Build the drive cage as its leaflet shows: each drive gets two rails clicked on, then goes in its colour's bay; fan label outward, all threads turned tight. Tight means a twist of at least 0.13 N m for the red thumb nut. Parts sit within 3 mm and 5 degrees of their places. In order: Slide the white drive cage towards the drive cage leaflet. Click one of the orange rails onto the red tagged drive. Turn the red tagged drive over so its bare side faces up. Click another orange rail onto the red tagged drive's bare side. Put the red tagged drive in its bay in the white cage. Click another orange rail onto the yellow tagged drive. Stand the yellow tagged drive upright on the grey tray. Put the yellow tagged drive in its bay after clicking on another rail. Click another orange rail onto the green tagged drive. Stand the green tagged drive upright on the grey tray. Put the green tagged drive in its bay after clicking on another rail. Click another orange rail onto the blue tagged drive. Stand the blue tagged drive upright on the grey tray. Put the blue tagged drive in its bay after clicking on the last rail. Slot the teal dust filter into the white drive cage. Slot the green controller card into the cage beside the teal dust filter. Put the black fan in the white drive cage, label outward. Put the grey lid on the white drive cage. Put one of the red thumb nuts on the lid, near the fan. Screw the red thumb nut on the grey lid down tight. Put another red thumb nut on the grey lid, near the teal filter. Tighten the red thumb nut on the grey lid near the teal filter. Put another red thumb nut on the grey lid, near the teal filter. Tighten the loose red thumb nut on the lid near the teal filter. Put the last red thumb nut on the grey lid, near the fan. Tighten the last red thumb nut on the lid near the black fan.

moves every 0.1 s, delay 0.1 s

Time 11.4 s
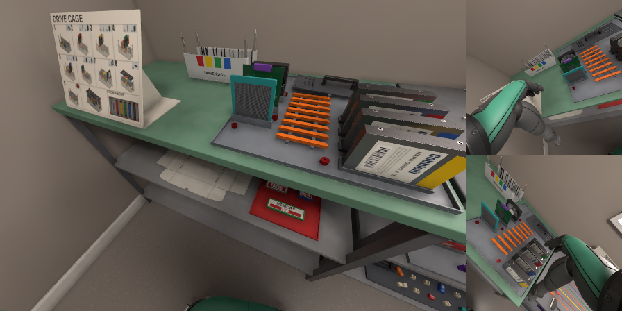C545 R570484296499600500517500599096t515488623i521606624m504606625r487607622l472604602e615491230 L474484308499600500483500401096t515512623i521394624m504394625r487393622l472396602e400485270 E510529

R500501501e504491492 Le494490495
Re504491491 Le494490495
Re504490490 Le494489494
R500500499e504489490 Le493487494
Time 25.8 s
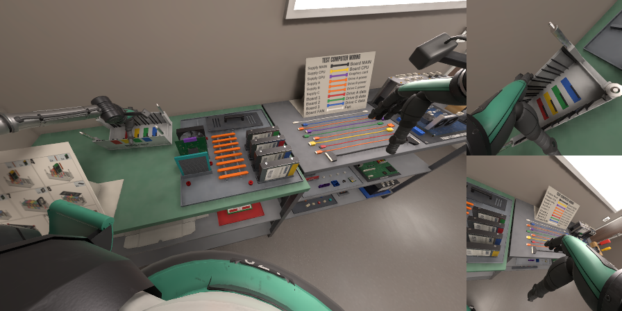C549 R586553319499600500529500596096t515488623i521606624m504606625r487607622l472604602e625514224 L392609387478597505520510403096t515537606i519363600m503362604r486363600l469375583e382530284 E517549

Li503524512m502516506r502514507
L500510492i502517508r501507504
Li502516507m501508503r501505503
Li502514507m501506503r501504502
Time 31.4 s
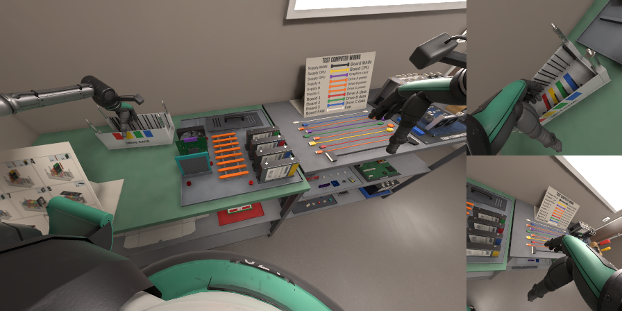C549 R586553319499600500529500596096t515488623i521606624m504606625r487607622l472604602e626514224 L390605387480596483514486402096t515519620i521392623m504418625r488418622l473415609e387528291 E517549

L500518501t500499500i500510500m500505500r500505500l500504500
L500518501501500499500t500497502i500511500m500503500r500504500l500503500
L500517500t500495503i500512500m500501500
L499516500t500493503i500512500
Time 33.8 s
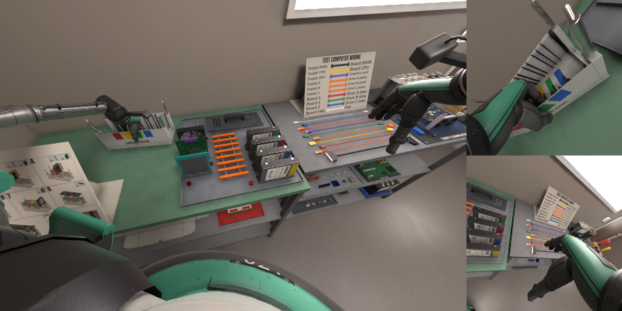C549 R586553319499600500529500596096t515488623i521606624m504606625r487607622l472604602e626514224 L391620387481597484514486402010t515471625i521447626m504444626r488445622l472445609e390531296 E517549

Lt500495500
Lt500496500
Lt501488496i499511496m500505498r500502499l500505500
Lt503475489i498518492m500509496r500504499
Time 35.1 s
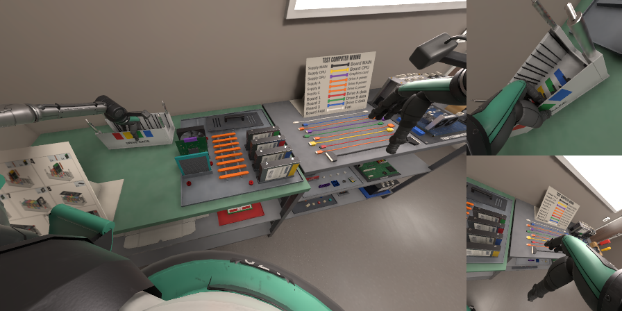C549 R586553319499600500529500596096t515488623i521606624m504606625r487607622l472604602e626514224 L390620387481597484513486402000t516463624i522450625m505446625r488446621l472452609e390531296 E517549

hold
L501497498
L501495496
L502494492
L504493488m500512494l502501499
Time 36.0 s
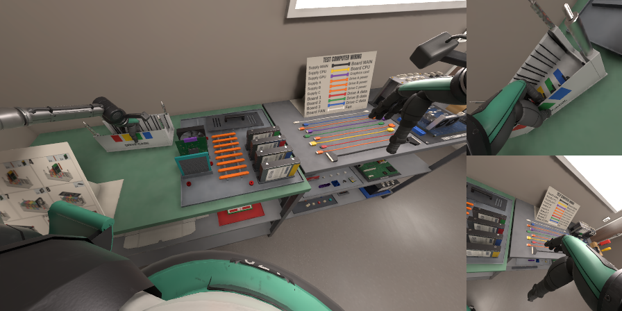C549 R586553319499600500529500596096t515488623i521606624m504606625r487607622l472604602e626514223 L392620382481597484513486402000t516461624i522449626m505445626r488445621l473451609e387530290 E517549

Lm500512494l499500500
L503492497
hold
Ll501501500
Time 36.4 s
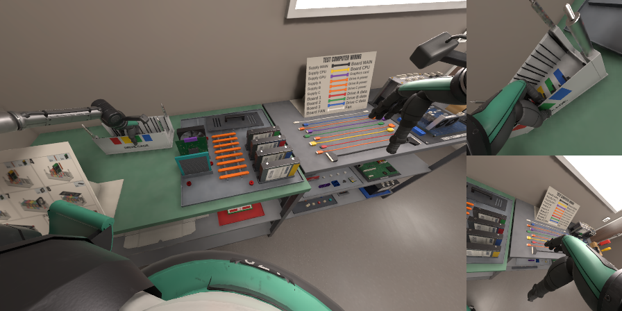C549 R586553319499600500529500596096t515488623i521606624m504606625r487607622l472604602e626514223 L392620379482597483514486402000t516462624i522449626m505445626r488446621l472451609e386530288 E517549

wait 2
L504492493
L506491486
L507491481
L507490479
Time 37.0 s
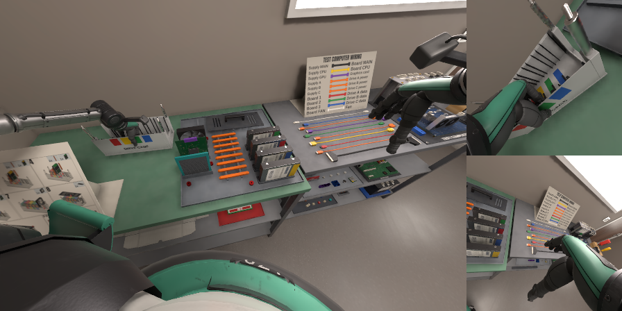C549 R586553319499600500529500596096t515488623i521606624m504606625r487607622l472604602e626514223 L393620376481597483514486402000t517461624i522449626m505445626r488446621l473451609e385530285 E517549

L508489479
L509489480
L508489481
L508490481
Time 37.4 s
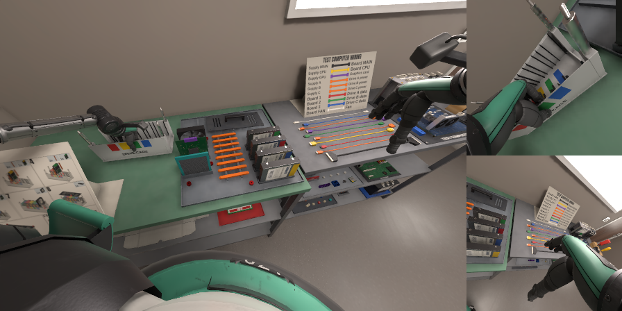C549 R586553319499600500529500596096t515488623i521606624m504606625r487607622l472604602e626514223 L395619369481597483514486402000t517461624i522449626m505445626r488446621l473451609e381531278 E517549

L508491483
L507493485
L505495490
L504496494
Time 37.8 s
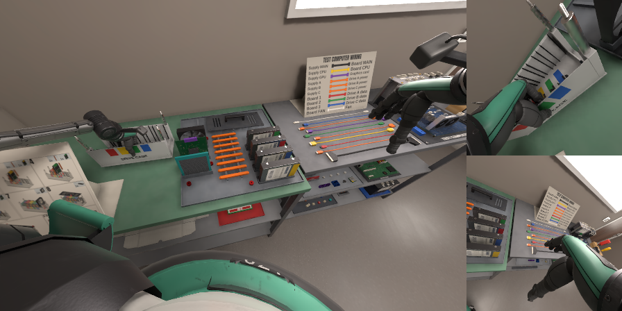C549 R586553319499600500529500596096t515488623i521606624m504606625r487607622l472604602e626514223 L397619362481597483514486402000t517461624i522449626m505446626r488446621l473451609e379532272 E517549

L503495497
hold
hold
L501498498
hold
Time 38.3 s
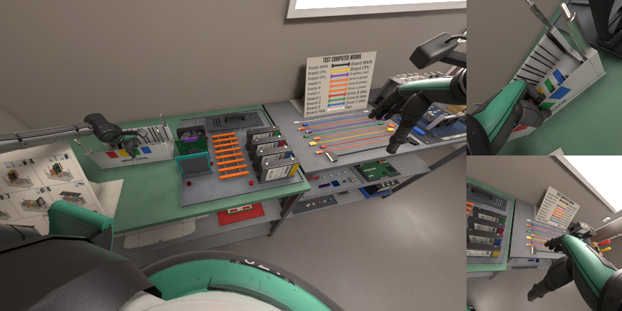C549 R586553319499600500529500596096t515488623i521606624m504606625r487607622l472604602e626514223 L397620360481597484514486402000t517461624i522449626m505446626r488446621l473452609e379532272 E517549

hold
hold
L500499499500500500500
hold
hold
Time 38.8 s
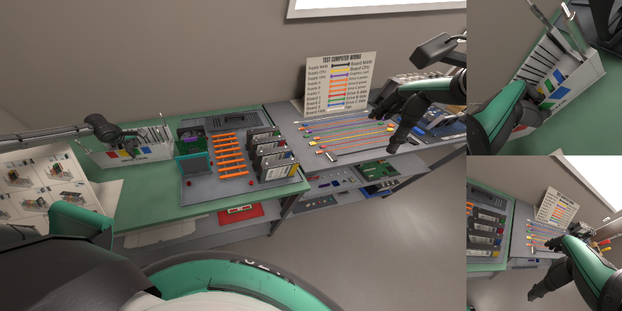C549 R586553319499600500529500596096t515488623i521606624m504606625r487607622l472604602e626514224 L397620360481597484514486402000t517462624i522449626m505446626r488447621l473452609e378532272 E517549

hold
hold
L500499499500500500500
Lt504465480r500502499
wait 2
L501496499t502477490i497515494m500507497r500501500
L502493499499501500500t500496499i500502499m500501499
L502493499499500500500t500501500i501499500m500499500r500499500l500499500
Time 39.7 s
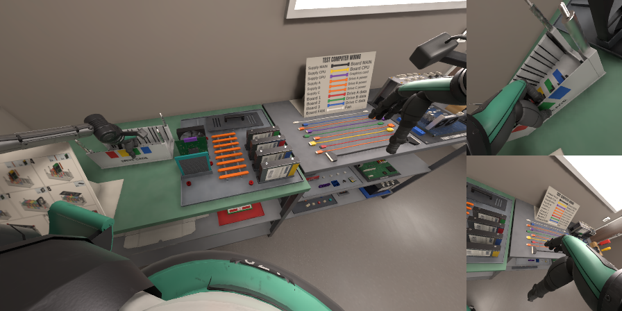C549 R586553319499600500529500596096t515488623i521606624m504606625r487607622l472604602e626514224 L397620360481597484514487402000t516462624i520449626m505446626r488446621l473452609e378532272 E517549

Lt501502500m500499500r500498500l500498500
Lt500502500i501498501m500498500r500497500l500497500
Lt500502500i501497501m500498500r500497500l500497500
Lt499506500i501490499m500493499r500493500l500489500
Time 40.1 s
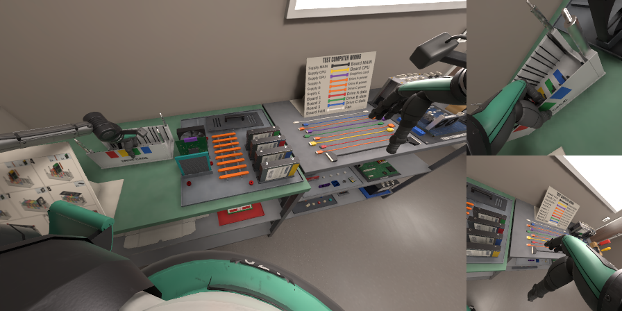C549 R586553319499600500529500596096t515488623i521606624m504606625r487607622l472604602e626514224 L397619360481597483514486402004t517464624i521447626m505444626r488444621l473450609e378532272 E517549

L501497500t499511500i500483498m500489499r500491500l499484501
L501491500t499515500i501477495m499486499r500485500l499482501
L501483500t499510500i499484498r500489500
L500477500i499495500l500491500
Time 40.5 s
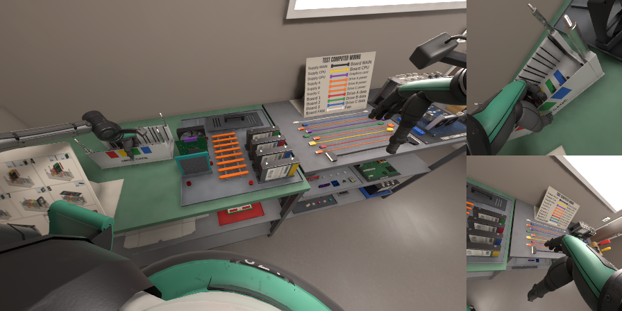C549 R586553319499600500529500596096t515488623i521606624m504606625r487607622l472604602e626514224 L397617360481597484514486402028t516474624i522431625m505433625r488434621l472435610e378532272 E517549

L500472500i499503502l500494499
L500464500
L500457500
L500453500
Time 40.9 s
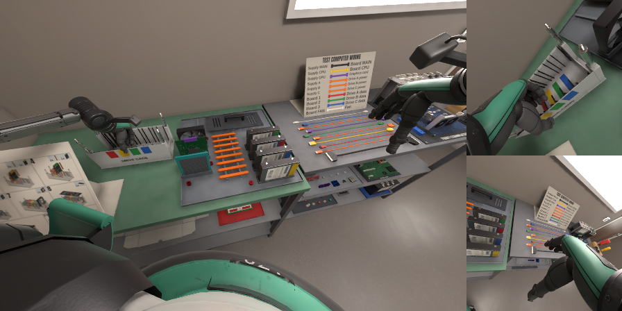C549 R586553319499600500529500596096t515488623i521606624m504606625r487607622l472604602e626514224 L397604360481597484514486402038t515479624i521427625m504428625r488427621l472425609e377532267 E517549

L501453500
L500460500e500503497
L500471500
L500485500
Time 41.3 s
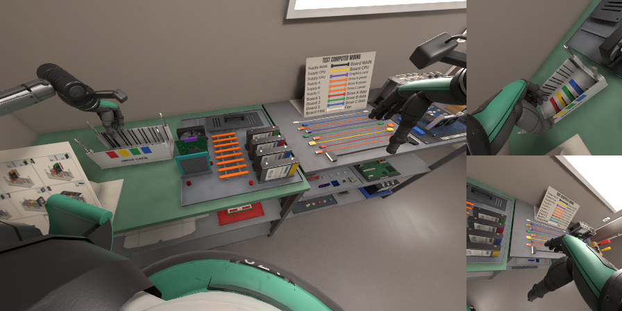C549 R586553319499600500529500596096t515488623i521606624m504606625r487607622l472604602e626514224 L397585360481597484514486402037t515479624i521427625m504428625r488427621l472425609e376532264 E517549

L500495500
hold
hold
hold
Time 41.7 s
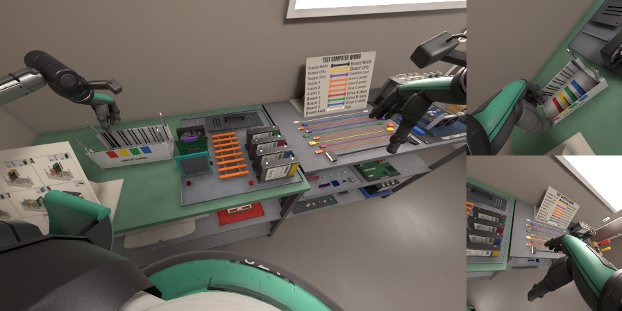C549 R586552319499600500529500596096t515488623i521606624m504606625r487607622l472604602e626514224 L397581360481597484514486402037t515479624i521427625m504428625r488427621l472425609e376532264 E517549

Lt500503501i499495501m500504498
Lt500513502i498484502m500516488r500512495l502506499
Lt500524501i496477501m501528468r501529476l505525490
Lt500527498i495474497m502523458r502532456l507534472
Lt500521497i496482496m502512464r501518457l505529459
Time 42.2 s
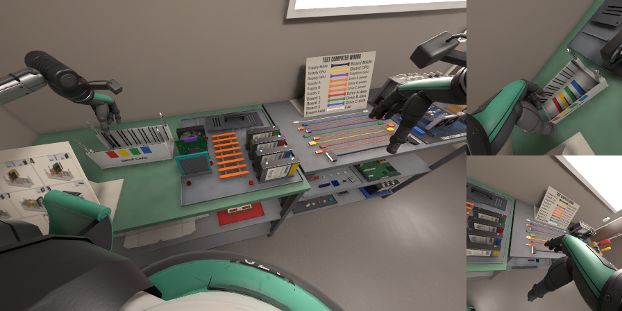C549 R586552319499600500529500596096t515488623i521606624m504606625r487607622l472604602e626514224 L397581360481597483514486402053t515497626i518408627m505451603r489449607l475441604e376532265 E517549

Lr501504471l503513465
Lm500500492r500499487l500502478
Lr500500495
Lm500500499r500500498l500499497
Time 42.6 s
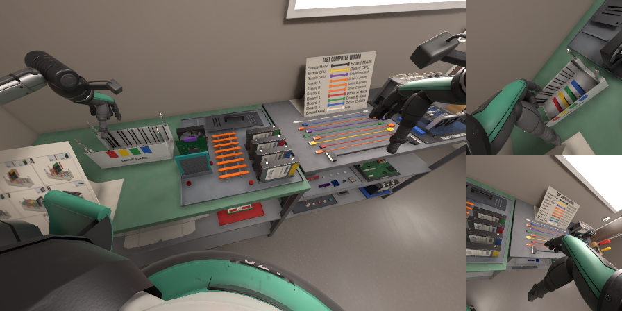C549 R586552319499600500529500596096t515488623i521606624m504606625r487607622l472604602e626514224 L397581360481597484514486402072t515512623i515395624m506457575r490460569l479462564e376532265 E517549

L502500500t500493502i500509502r500500499l500499499
L511500498501501499500t500487502i500515502
L523500495501502499500t500484501i500517501
L537501491501504498500i500513500
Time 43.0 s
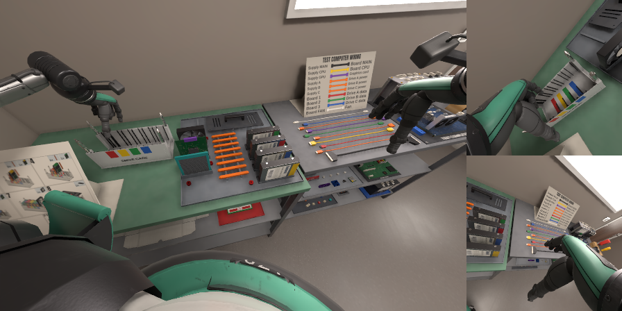C549 R586552319499600500529500596096t515488623i521606624m504606625r487607622l472604602e626514224 L400581359482597485513487402057t515503625i515406625m506457574r490460567l478461560e376532265 E517549

L550502488502506497500t500491499i500512500
L556501487502506497500t500490500i500513500
L556501487501506497500t500486500i500512500
L556502488501506496500t500488500i500512500
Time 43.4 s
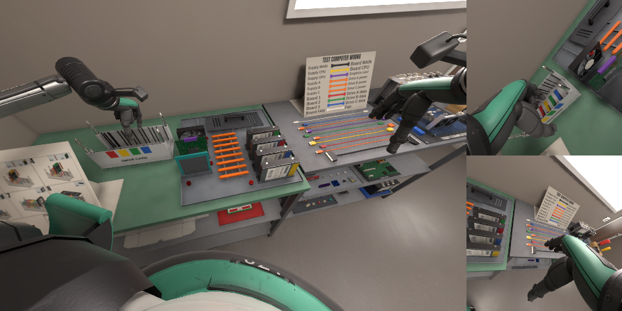C549 R586552319499600500529500596096t515488623i521606624m504606625r487607622l472604602e626514224 L419582355484598488505489401039t515492624i515420625m506457574r490460566l478461560e377531267 E517549

L556502488502506496500t500490500i500512500
L555502487502506496500t500491500i500505500
L555502487501506496500t500491500i500505500
L556502487501507496500t501500500l501500499
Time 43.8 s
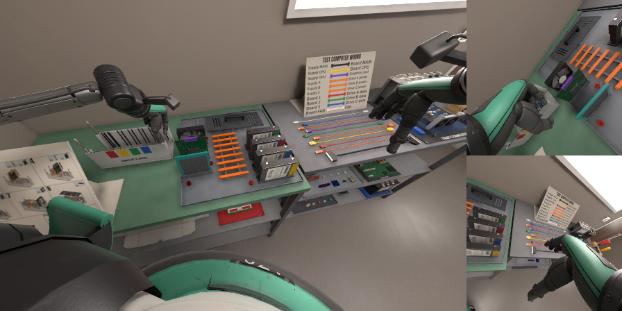C549 R586552319499600500529500596096t515488623i521606624m504606625r487607622l472604602e626514224 L446583348489599492494492401017t515477624i515433625m506457574r490460566l478461560e379529276 E517549

Re500500499 L556502487502507497500t501497499i501509498m500500499r500500498l501500498e517490535
L555502487502506497500t500497500i500502500m500499500r500500499l501500500
L555501488502506496500t500497500i500502500m500499500
L556503487501506496500t500494499i500504499m500500499r500500499l500500499
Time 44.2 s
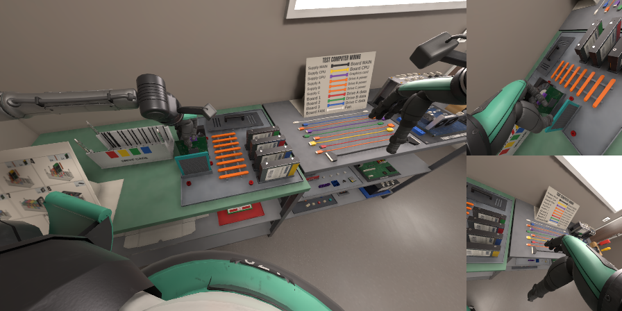C549 R586553319499600500529500596096t515488623i521606624m504606625r487607622l472604602e626514224 L471584343492600496485495401011t515473624i516438625m506456574r490460565l479461559e387525291 E517549

L556502487502506496500t500498500i500498500m500500501r500500501l500500501
L555502488502506496500i499497500l500500501e539492536
L552502488502506497500m500500501l500500501
L542501490502505497500
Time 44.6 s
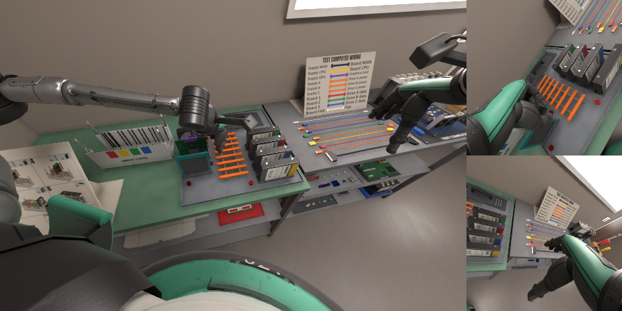C549 R586553319499600500529500596096t515488623i521606624m504606625r487607622l472604602e626514224 L492585337497600498477498403009t515470624i516438625m506456574r490460566l479461560e403522308 E517549

L529501493501503498500
L514500496500502498500
hold
hold
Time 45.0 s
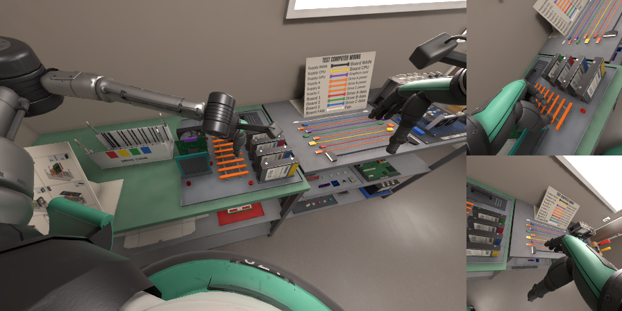C549 R586553319499600500529500596096t515488623i521606624m504606625r487607622l472604602e626514224 L506586334500600500471500404010t515471624i515436625m506456575r490460566l478461560e413522315 E517549

hold
hold
hold
B501497505
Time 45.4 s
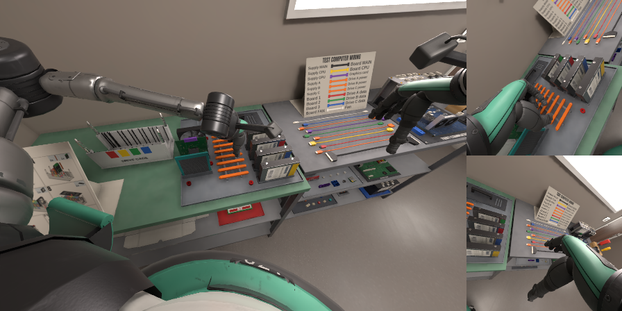C549 R586553319499600500529500596096t515488623i521606624m504606625r487607622l472604602e626514224 L506586334500600500471500404010t515471624i515436625m506456575r490460566l478461560e413522315 E517549

B505490519
B510482536
B513477547
L505500502500500501500 B512476548
